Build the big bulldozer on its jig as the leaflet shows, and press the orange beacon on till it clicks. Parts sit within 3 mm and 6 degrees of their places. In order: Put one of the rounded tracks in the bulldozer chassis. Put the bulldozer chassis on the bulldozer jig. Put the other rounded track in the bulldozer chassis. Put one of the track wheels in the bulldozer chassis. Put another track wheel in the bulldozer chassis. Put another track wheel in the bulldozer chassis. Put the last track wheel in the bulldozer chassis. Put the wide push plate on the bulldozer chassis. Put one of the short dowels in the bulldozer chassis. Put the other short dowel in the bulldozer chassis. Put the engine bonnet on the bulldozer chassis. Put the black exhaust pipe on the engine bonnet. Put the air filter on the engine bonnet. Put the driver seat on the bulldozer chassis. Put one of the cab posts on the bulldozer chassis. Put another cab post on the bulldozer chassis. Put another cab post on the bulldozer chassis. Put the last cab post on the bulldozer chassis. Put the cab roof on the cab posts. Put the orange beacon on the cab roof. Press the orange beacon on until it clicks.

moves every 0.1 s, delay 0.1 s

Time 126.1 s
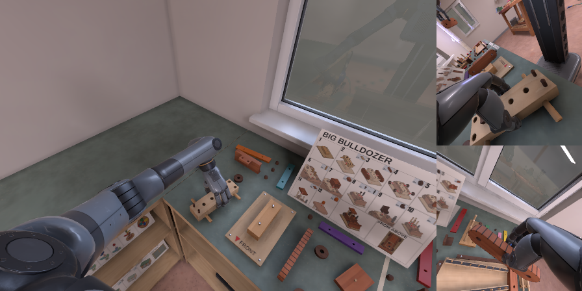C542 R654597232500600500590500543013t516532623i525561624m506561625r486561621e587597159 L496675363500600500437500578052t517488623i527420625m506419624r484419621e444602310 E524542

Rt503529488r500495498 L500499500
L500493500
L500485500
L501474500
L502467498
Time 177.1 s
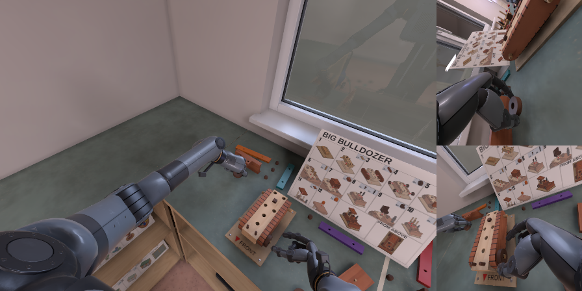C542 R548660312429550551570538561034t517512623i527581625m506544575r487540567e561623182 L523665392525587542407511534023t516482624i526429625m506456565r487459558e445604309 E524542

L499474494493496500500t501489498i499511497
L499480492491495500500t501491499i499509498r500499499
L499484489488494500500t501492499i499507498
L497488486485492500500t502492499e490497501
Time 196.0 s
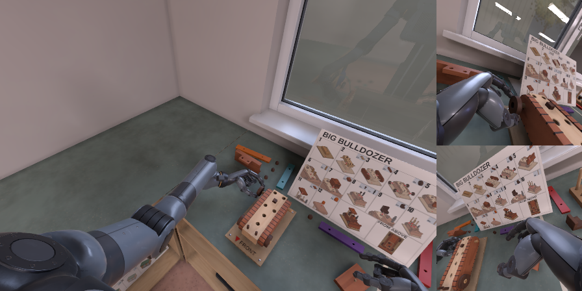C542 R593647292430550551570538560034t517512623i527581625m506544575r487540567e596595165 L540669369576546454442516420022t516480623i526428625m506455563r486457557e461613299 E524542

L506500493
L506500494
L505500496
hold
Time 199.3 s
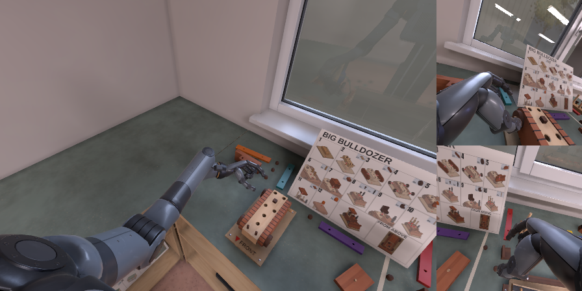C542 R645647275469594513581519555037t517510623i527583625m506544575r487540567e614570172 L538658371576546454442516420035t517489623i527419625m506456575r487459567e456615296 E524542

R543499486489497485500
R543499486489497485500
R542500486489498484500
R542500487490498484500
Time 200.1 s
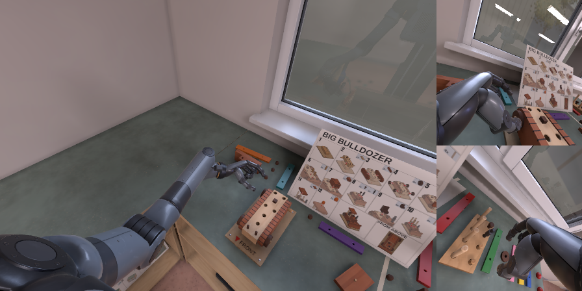C542 R685648261515597480581499559037t517510623i527583625m506544575r487540567e618570181 L538658371576546454442516420035t517489623i527419625m506456575r487459567e456615296 E524542

R539517487491498486500
R535526488492498487500
R527530491494498489500
R518530494496498492500
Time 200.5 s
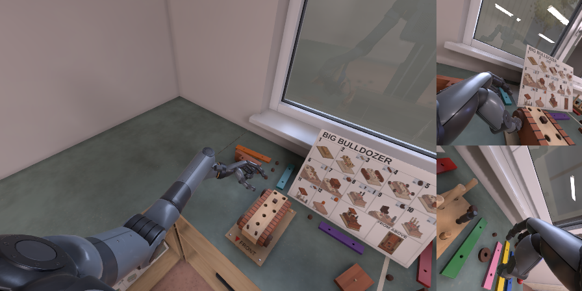C542 R701657256533589469578492562037t517510623i527583625m506544575r487540567e617582187 L538658371576546454442516420035t517489623i527419625m506456575r487459567e456615296 E524542

R510524497498499495500
R504516498 L499500500
R501508499500499499500
R500503500
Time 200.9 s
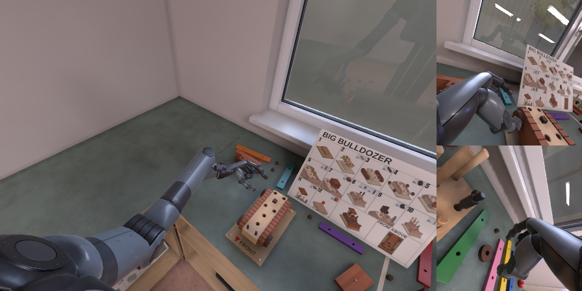C542 R704664255538587467577490563037t517510623i527583625m506544575r487540567e615588191 L538658371576546454442516420035t517489623i527419625m506456575r487459567e456615296 E524542

hold
hold
hold
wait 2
R500505499
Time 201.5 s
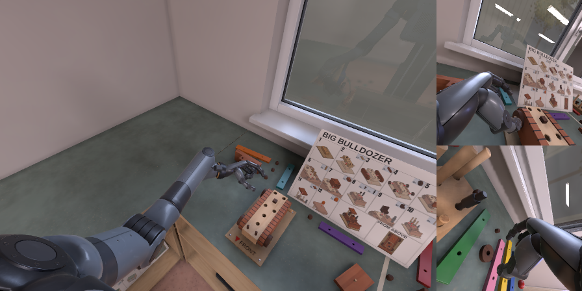C542 R704664255538587468577490563037t517510623i527583625m506544575r487540567e615588191 L538658371576546454442516420035t517489623i527419625m506456575r487459567e456615296 E524542

R501511498
R501517497
R501521497
R501521498
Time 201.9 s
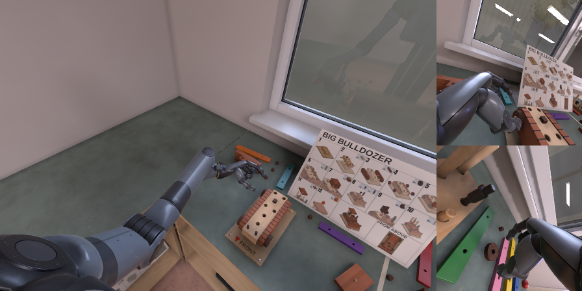C542 R705672254538587468577490563037t517510623i527583625m506544575r487540567e613592194 L538658372576546454442516420035t517489623i527419625m506456575r487459567e456615296 E524542

R500518500t500502500i500498500
R499514500t500505500i500496500m500500499
R499510500t500502500i500498500m500500499
R500504500t500505500i500495500
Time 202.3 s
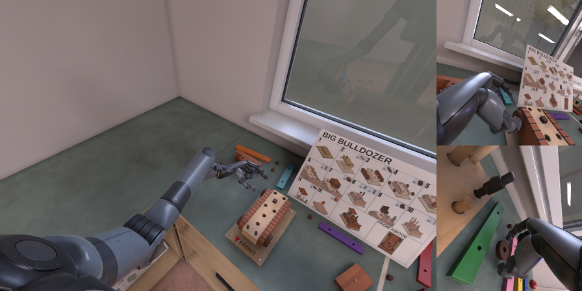C542 R705678254538587468577490563033t516513623i527580625m506544574r487540567e612597198 L538658371576546454442516420035t517489623i527419625m506456575r487459567e456615296 E524542

Rt500499500i500501500m500500501
Rt501499501i500501500m500500501
Rt501501501i500497500
Rt501504500
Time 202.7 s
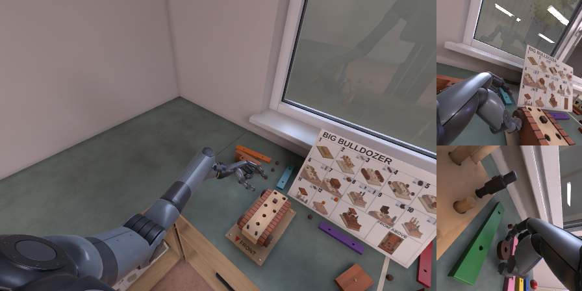C542 R705678254538587468577490563032t516513624i527580625m506544575r487540567e612597198 L538658371576546454442516420035t517489623i527419625m506456575r487459567e456615296 E524542

Rt501505500i499495500
Ri499495500
Rt501504500i499495500
Rt501504500i499495500
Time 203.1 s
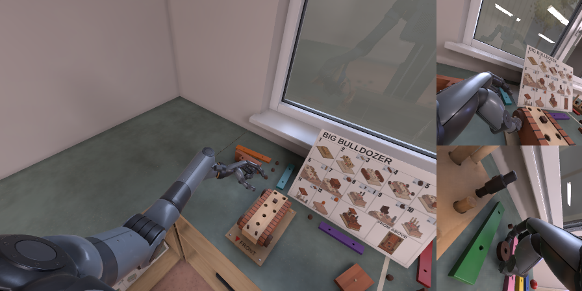C542 R705678254538587468577490563026t516516624i526573625m506544575r487540567e612597198 L538658372576546454442516420035t517489623i527419625m506456575r487459567e456615296 E524542

Rt501505500i499495500
Rt502502500i500497500
Rt502508499i499492498m500500498r500500498
Rt502515497i499487496m500500497r500500497
Rt502517497i499485496
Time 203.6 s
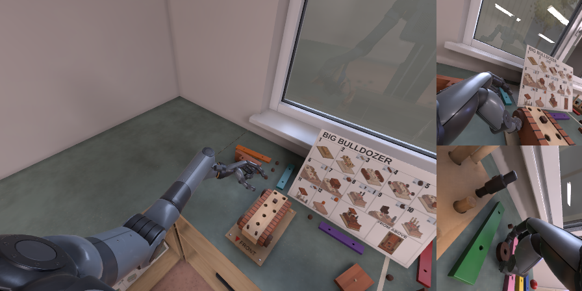C542 R705678254538587468577490563023t515517624i526570625m506544574r487540565e612597198 L538658372576546454442516420035t517489623i527419625m506456575r487459567e456615296 E524542

Rt503518497i499485496m500500497r500500497
Rt503512499i499489498m500500497r500500497
Rt503508499i500493499m500500497
Rm500500497r500500497
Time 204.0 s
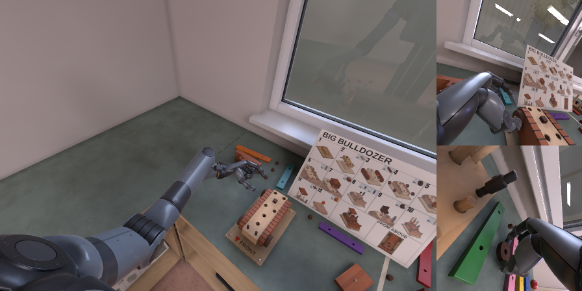C542 R705678254538587468577490563023t515518623i526570625m506544570r487540561e612597198 L538658371576546454442516420035t517489623i527419625m506456575r487459567e456615296 E524542

R500500500t503510499i499490498m500500497 L500499500
R500494500t503512498i499488497m500500497r500501497 L500495500
R500487500t502510499i499490498m500500497e505490492 L500490500
R500479499501501500500t502508499i500493498m500500497r500501498e507485488 L500484500
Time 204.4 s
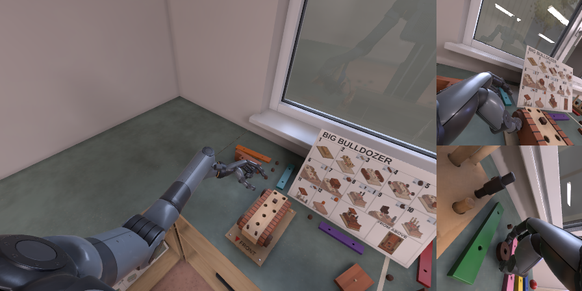C542 R705675254538587468577490563023t516518623i526570625m506544566r487541558e612595196 L538656371576546454442516420035t517489623i527419625m506456575r487459567e455616295 E524542

R496476497501502501500m500501498r500501499e507483484 L500480499500501499500
R488477494502504502500e505481479 L500482499
R479478491504507504500t501509499i499491498e502479474 L500487500500500500500
R470478487506509507500t501511499i499490498m500500499r500501499
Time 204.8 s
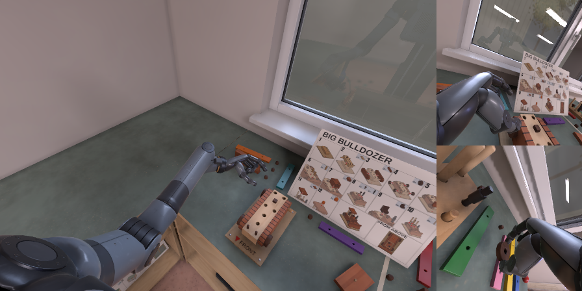C542 R700665251533589469581490558023t516518623i526570625m506545564r487542557e614586186 L538648371576546454441516421035t517489623i527419625m506456575r487459567e453617294 E524542

R463477483508511509500t501512498i499488497 L500498500
R459476481509513509500t502514498i499487497
R457475481510513508500t503515497i499485496
R456474481510513508500t503516497i499484496
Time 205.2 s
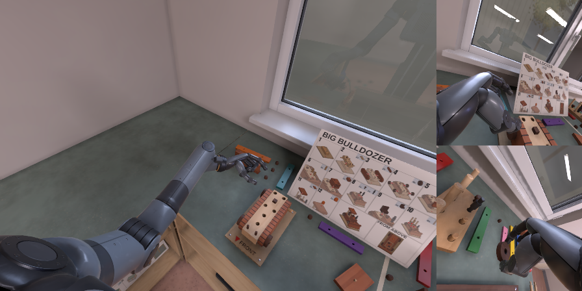C542 R682655244518596478591493541022t515518623i526570625m506545563r486543556e612573171 L538648371576546454441516421035t517489623i527419625m506456575r487459567e453617294 E524542

R455475481511513508500
R457477482511513508500
R461478482510513507500
R468480484508511505500
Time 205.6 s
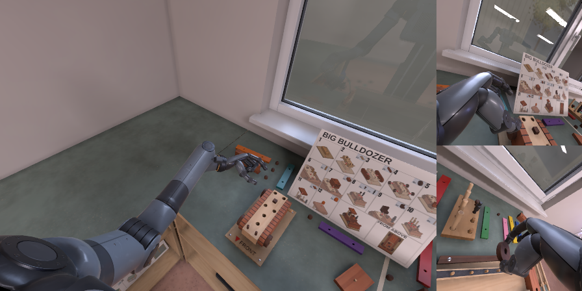C542 R662645236504600492597498523022t515519623i526570625m506545563r486543556e602566156 L538648372576546453441516421035t517489623i527419625m506456575r487459567e453617294 E524542

R475484487507508503500e470514477
R483489491505506502500e474520484 L500501500
R490493494503504501500e483514491
R495497497t503514498i499486497e492506496
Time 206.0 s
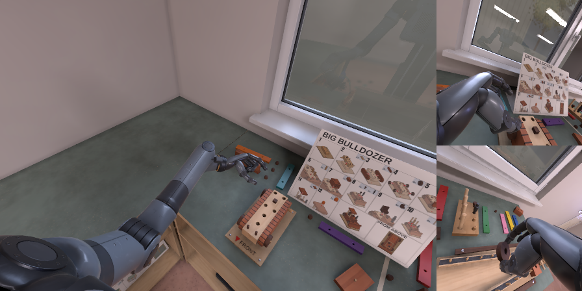C542 R654640233501600500599499514022t515519623i526570625m506545563r486543556e592571148 L538648371576546454441516421035t517489623i527419625m506456575r487459567e453617294 E524542

Rt503509499i499491498
Rt503507499i499492498
hold
hold
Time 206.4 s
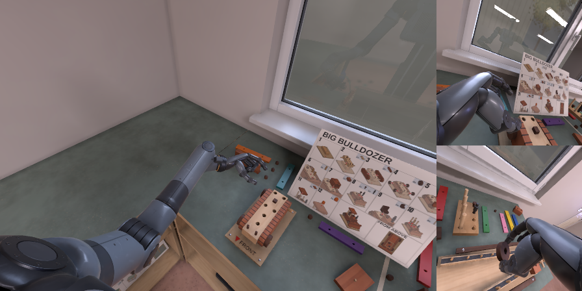C542 R653639232500600500599500513023t516518623i526570625m506545563r486543556e591572148 L538648371576546454441516421035t517489623i527419625m506456575r487459567e453617294 E524542

Rm500500501r500500501 B500500506
B500500517
R500500500 B500500530
R499500501 L498500501 B500500542
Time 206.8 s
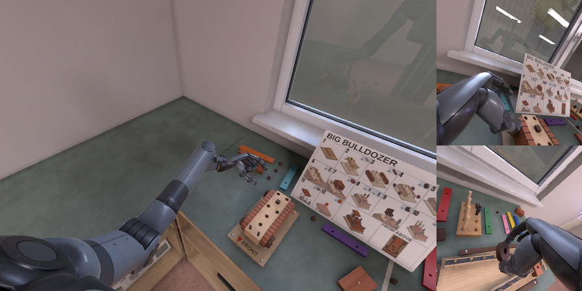C542 R653640232500600500599500513023t516517623i526570625m506545564r486543557e591572148 L538648372576546454441516421035t517489623i527419625m506456575r487459567e452617294 E524542

R499500502 B500500551
L498500501 B500500560
B500500566
L499500500 B500500572
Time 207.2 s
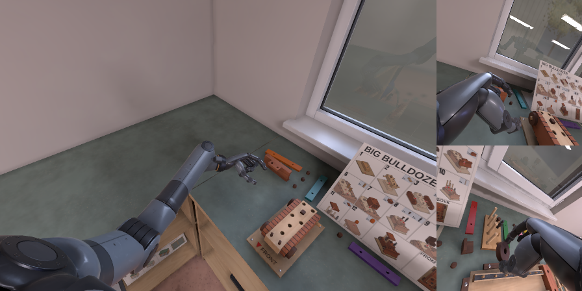C542 R653640233500600500599500513023t516517623i526570625m506545564r486543557e591572148 L537648372576546454441516421035t517489623i527419625m506456575r487459567e452617294 E524542

R500499501 B500500576
L499500500 B500500578
B500500577
Rt500508499i499493499 B500500575
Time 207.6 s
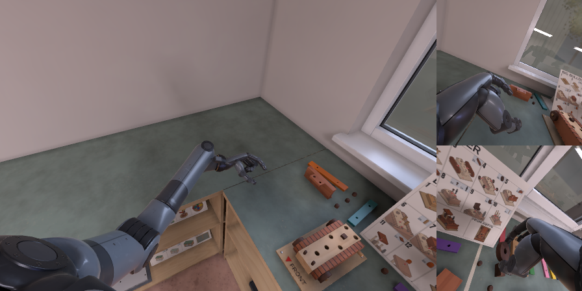C542 R653640233500600500599500513023t516517623i526570625m506545564r486543557e591572148 L537648372576546454441516421035t517489623i527419625m506456575r487459567e452617294 E524542

B500500571
B500500565
B500500557
R500500499 B500500548
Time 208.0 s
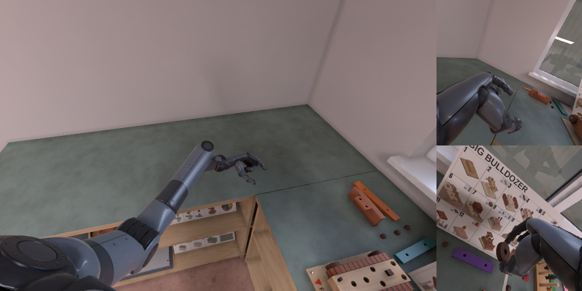C542 R654639233500600500599500513023t515518623i526570625m506545564r486543557e591572148 L537648372576546454441516421035t517489623i527419625m506456575r487459567e453617294 E524542

L501500499 B500500538
B500500527
R500500498 L501499499 B500500515
L502499499
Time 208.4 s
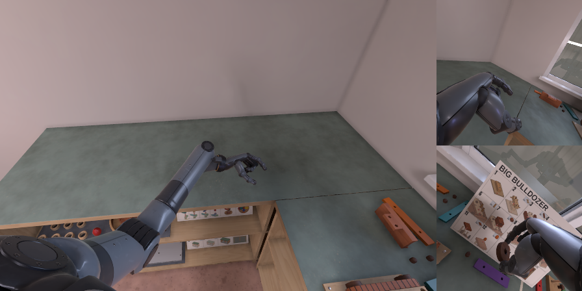C542 R654639232500600500599500513023t515518623i526570625m506545564r486543557e591572148 L537648371576546454442516420035t517489623i527419625m506456575r487459567e453617294 E524542

R500500498
hold
R500500500
hold
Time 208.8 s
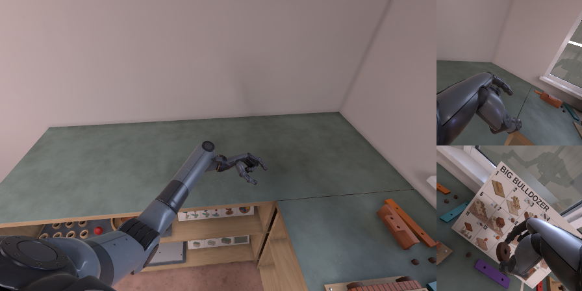C542 R653640232500600500599500513023t515518623i526570625m506545564r486543557e591572148 L538648371576546454441516421035t517489623i527419625m506456575r487459567e453617294 E524542

hold
E496500
Rt503508499 E479500
E452500
E420500
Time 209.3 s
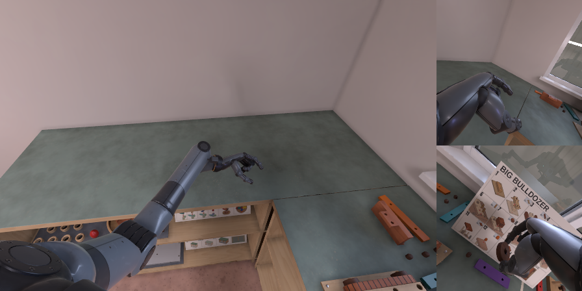C542 R652640244500600500598500521023t516518623i526570625m506545564r486543557e597572155 L526648374579546460448516416035t517489623i527419625m506456575r487459567e447617290 E519542

E391500
E367500
E351500
E345500
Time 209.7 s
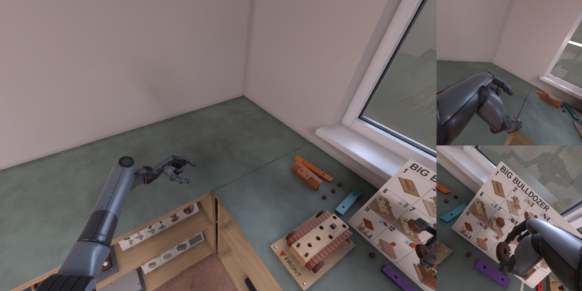C542 R622640320500600500573500568023t516518623i526570625m506545564r486543557e620572214 L447648367589546506498516401035t517489623i527419625m506456575r487459567e422617255 E489542

E348500
E361500
E382500
E412500
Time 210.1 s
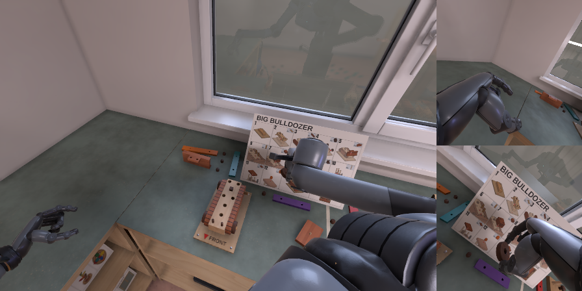C542 R544640374500600500520500598023t516518623i526570625m506545564r486543557e604572287 L375648310568546556556516419035t517489623i527419625m506456575r487459567e420617204 E453542

E446500
Rt500508499
hold
hold
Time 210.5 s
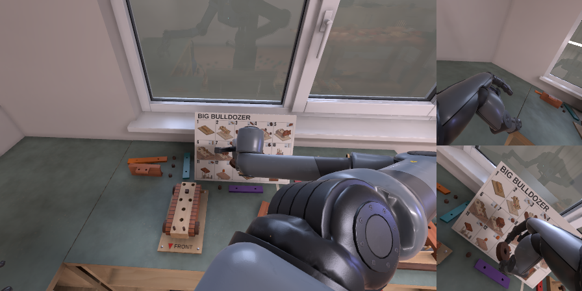C542 R516640380500600500501500600023t515518623i526570625m506545564r486543557e591572305 L362648285557546568570516431035t517489623i527419625m506456575r487459567e426617190 E442542

hold
hold
hold
R499501499499501502500e499505498
R497502498497503504500e499512495
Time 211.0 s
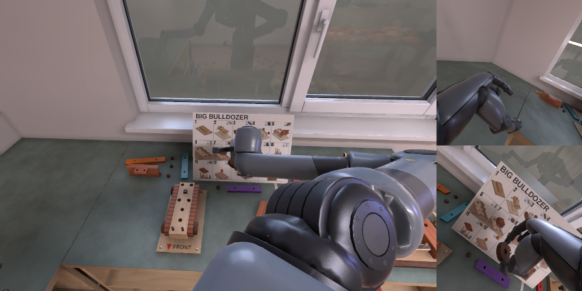C542 R515640380500600500501500600023t515518623i526570625m506545564r486543557e590573305 L361648285557546568570516431035t517489623i527419625m506456575r487459567e426617190 E442542

R495504497494504506500e497519493
R493506496492505509500
R491508495491507512500t503507499
R490509495491508513500
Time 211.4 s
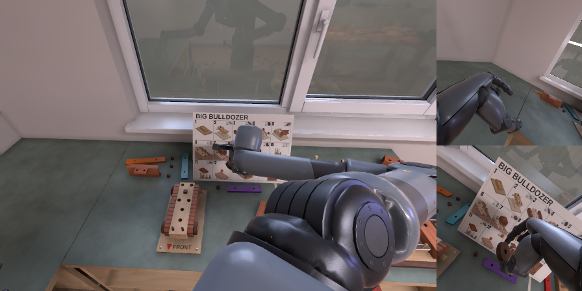C542 R512642378488599491507510599023t515518623i526570625m506545564r486543557e589580303 L361648285557546568570516431035t517489623i527419625m506456575r487459567e426617190 E442542

R490509494491508513500
R491510494491508513500
R490509494492508514500
R490509493492508515500
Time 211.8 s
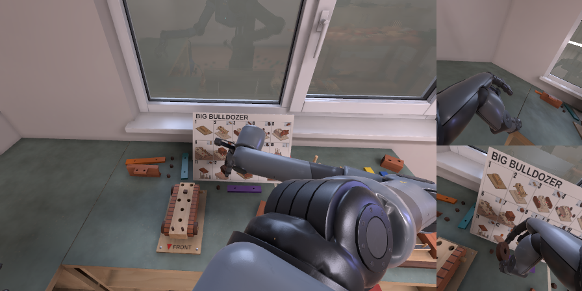C542 R507646375466592480516526595023t516518623i526570625m506545564r486543557e588586299 L361648285557546568570516431035t517489623i527419625m506456575r487459567e426617190 E442542

R491510493492508515500
R491510493493508515500
R491510493494508515500
R490510493494507515500t500508499i499492498
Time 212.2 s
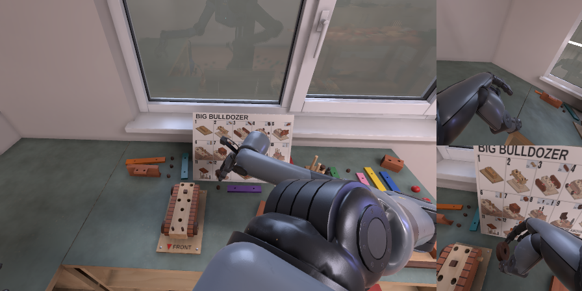C542 R502650371444579476519541589023t516518623i526570625m506545564r486543557e586593293 L361648285557546568570516431035t517489623i527419625m506456575r487459567e426617190 E442542

R490511493494507515500
R490512493495508515500
R490513492495508516500
R489516492496508515500e493513484
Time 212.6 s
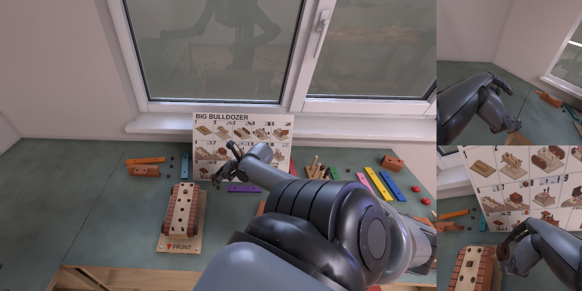C542 R496655368424562477518553583023t515518623i526570625m506545564r486543557e583600285 L361648285557546568570516431035t517489623i527419625m506456575r487459567e426617190 E442542

R489520494497507513500e491513488
R490522496498505510500e489514491
R493520498499503505500
R496515499
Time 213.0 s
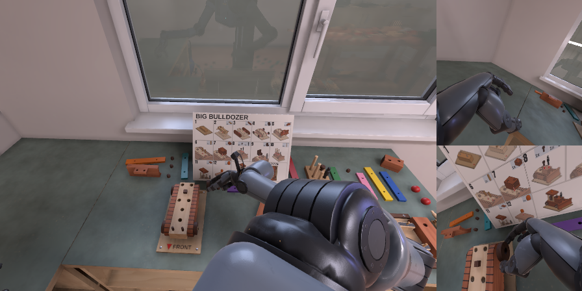C542 R491663366413546482516560579023t515518623i526570625m506545564r486543557e579605281 L361648285557546568570516431035t517489623i527419625m506456575r487459567e426617190 E442542

R499508499500500500500
Rt503508500
hold
R500500500
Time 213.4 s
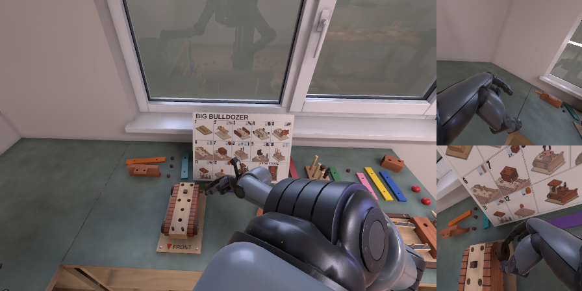C542 R491666366413546483516560579023t515518623i526570625m506545564r486543557e578606281 L361648285557546568570516431035t517489623i527419625m506456575r487459567e426617190 E442542

hold
hold
hold
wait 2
R499504500500498501500
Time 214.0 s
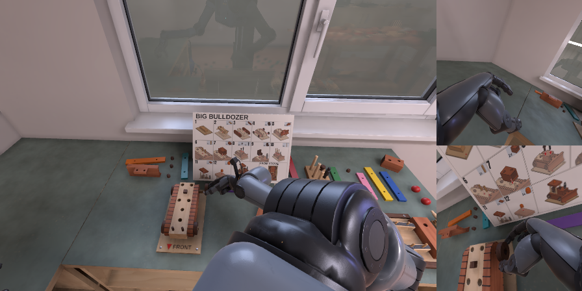C542 R491666366413546483516560579023t516517624i526570625m506545564r486543557e578606281 L361648285557546568570516431035t517489623i527419625m506456575r487459567e426617190 E442542

R498509501500497502500
R498512501500498501500
R499512501500499500500
R499508500t500508499
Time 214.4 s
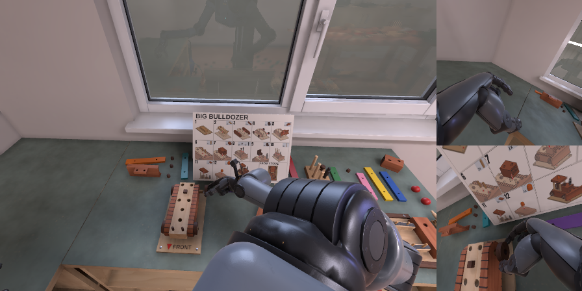C542 R490670366413544480512560579023t516517624i526570625m506545564r486543557e578606284 L361648285557546568570516431035t517489623i527419625m506456575r487459567e426617189 E442542

hold
R498500499
R497499500
R496499500
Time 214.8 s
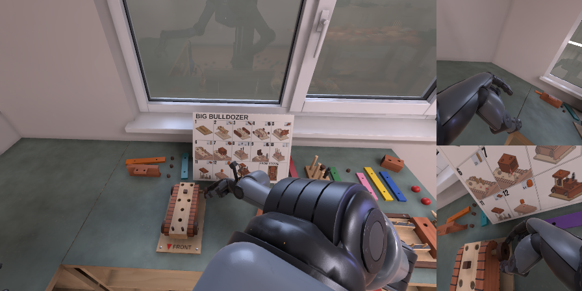C542 R489671366413544480512560579023t515518624i526570625m506545564r486543557e577607284 L361648285557546568570516431035t517489623i527419625m506456575r487459567e426617190 E442542

R495500500
R494500500
R495500500
R497500500t503508499
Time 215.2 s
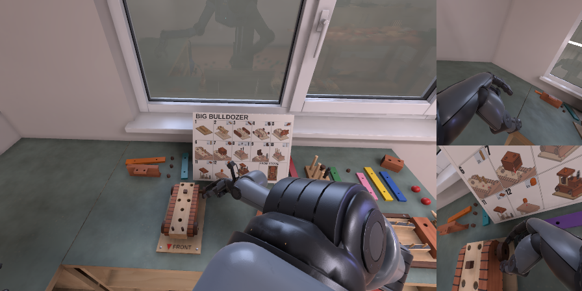C542 R487671366413544480512560579023t514518624i526570625m506545564r486543557e576608284 L361648285557546568570516431035t517489623i527419625m506456575r487459567e426617190 E442542

hold
hold
hold
hold
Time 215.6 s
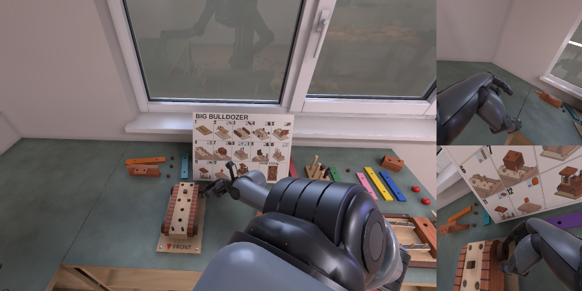C542 R487671366413544480512560579023t516517624i526570625m506545564r486543557e575608284 L361648285557546568570516431035t517489623i527419625m506456575r487459567e426617190 E442542

R497500500
R495500500
R494500500
R495500500
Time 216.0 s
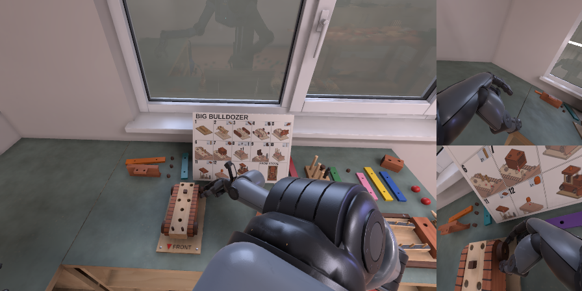C542 R485671366413544480512560579023t516517624i526570625m506545564r486543557e574609285 L361648285557546568570516431035t517489623i527419625m506456575r487459567e426617190 E442542

hold
R499500500
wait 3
Rt501504499i500496499
Rt501500500i500499500
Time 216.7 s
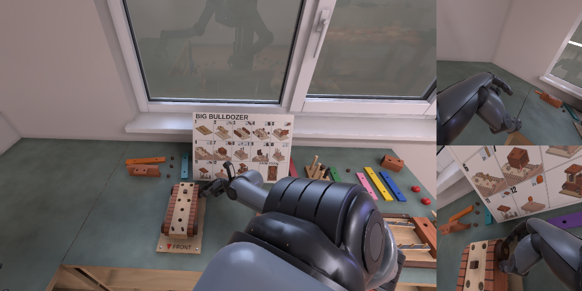C542 R484671366413544480512560579023t516517624i526570625m506545564r486543557e574609285 L361648285557546568570516431035t517489623i527419625m506456575r487459567e426617190 E442542

Rt500499500i500501500
Rt500499500i500502500
Rt500498500i500502500
Rt500497500i500503500
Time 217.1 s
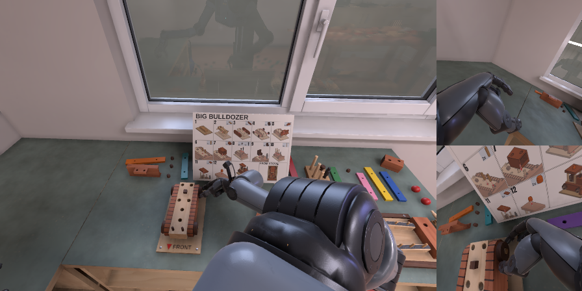C542 R484671366413544480512560579026t516516624i526572625m506545564r486543557e574609285 L361648285557546568570516431035t517489623i527419625m506456575r487459567e426617190 E442542

Rt500496500i500503500
Rt500496500
Rt500496500
hold
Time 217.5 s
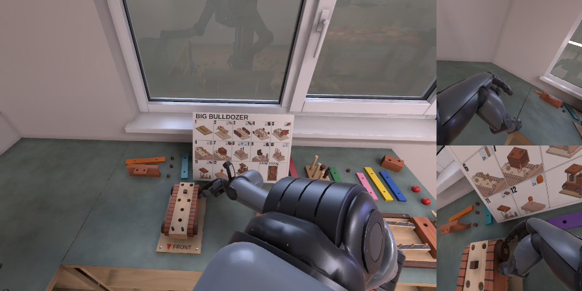C542 R484671366413544480512560579031t515512624i526575625m506545564r486543557e574609285 L361648285557546568570516431035t517489623i527419625m506456575r487459567e426617190 E442542

hold
Rt501499500
hold
Rt501500500
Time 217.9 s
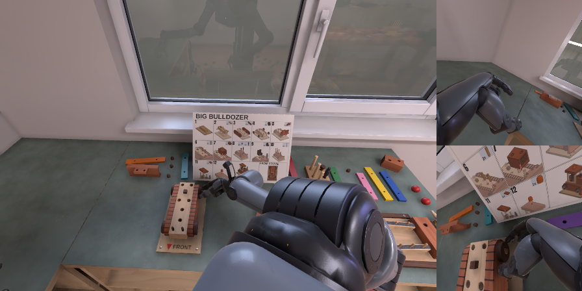C542 R484671366413544480512560579033t515510624i526575625m506545564r486543557e574609285 L361648285557546568570516431035t517489623i527419625m506456575r487459567e426617190 E442542

hold
hold
R504500500t502497500i501506500m500499505r500498504
R509498499m500499507r500498506
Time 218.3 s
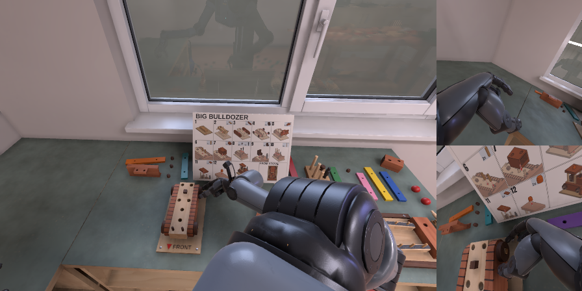C542 R484671366413544480512560579033t516510624i526575625m506545564r486543557e574609285 L361648285557546568570516431035t517489623i527419625m506456575r487459567e426617190 E442542

R512493499t501500500m500499507r500498507
R512487499t500502500m500500506r500499505
R510481500t499503500r500499503
R508478500r500500502
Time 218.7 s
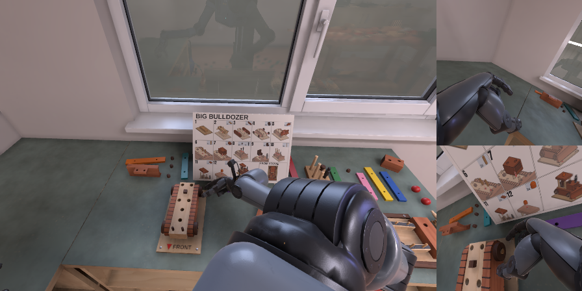C542 R489667366413544480512560579036t517510624i527581625m506543573r487540565e579605283 L361648285557546568570516431035t517489623i527419625m506456575r487459567e426617190 E442542

R506482500t500501500
R503488499m500500501
R502494500
hold
